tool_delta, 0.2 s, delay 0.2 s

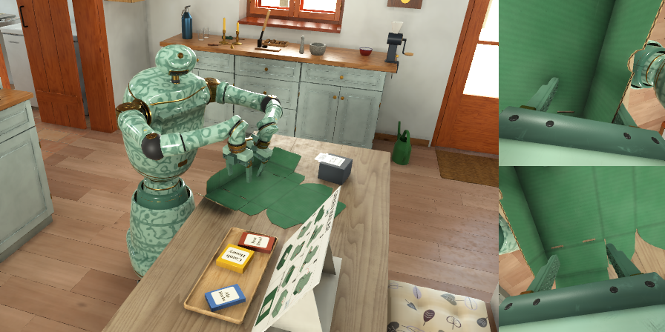R -6 796 1408, 9 99 11, 80 -1 -60, 80. L 41 867 1600, -28 96 5, -77 -26 58, 78. Base. Camera 893, 2 47 88, 100 -4 0

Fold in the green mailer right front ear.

R456426491502500500500 L498496514496500500503 B500500500
